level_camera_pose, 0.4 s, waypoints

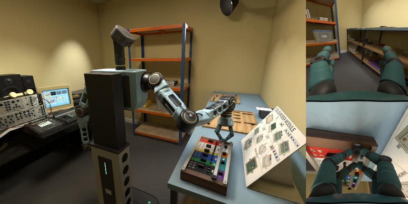R 404 471 804, -9 97 -24, 94 0 -35, 15, tips 18 -16 130, 19 15 131, -19 5 128, -19 -7 128. L -365 668 1218, 85 -10 51, 51 -4 -86, 112, tips 19 66 131, 19 -66 131, -19 -66 131, -19 66 131. Base. Camera 1401, -1 28 96, 100 2 0
R601618451491597476594500465015t500500500i500500500m500500500r500500500 L409667554585490551551496414112t500500500i500500500m500500500r500500500 B500500500

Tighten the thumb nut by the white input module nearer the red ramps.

R598618454474597497512500401000t500508497i500488495m500496498r500504498
